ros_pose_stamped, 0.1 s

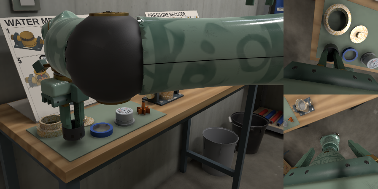R 399 -104 318, 0 0 -100, 0 -100 0, 110. L 533 430 39, 1 0 -100, 12 -99 0, 20. Base. Camera 37 673 319, 69 -63 -35, -67 -74 2
right_pose: {position: {x: 0.3985, y: -0.1042, z: 0.3176}, orientation: {x: 1.000, y: 0.000, z: -0.001, w: 0.000}}
right_gripper: {position: 0.1100}
left_pose: {position: {x: 0.5333, y: 0.4300, z: 0.0392}, orientation: {x: 0.998, y: 0.059, z: 0.004, w: 0.002}}
left_gripper: {position: 0.0204}
base: {forward: 0.0000, left: 0.0000, turn_left: 0.000}

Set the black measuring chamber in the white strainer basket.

right_pose: {position: {x: 0.3983, y: -0.1044, z: 0.3177}, orientation: {x: 1.000, y: 0.000, z: -0.001, w: 0.000}}
left_pose: {position: {x: 0.5362, y: 0.4132, z: 0.0785}, orientation: {x: 0.998, y: 0.059, z: 0.005, w: 0.001}}
left_gripper: {position: 0.0234}
base: {forward: 0.0001, left: 0.0001, turn_left: 0.000}
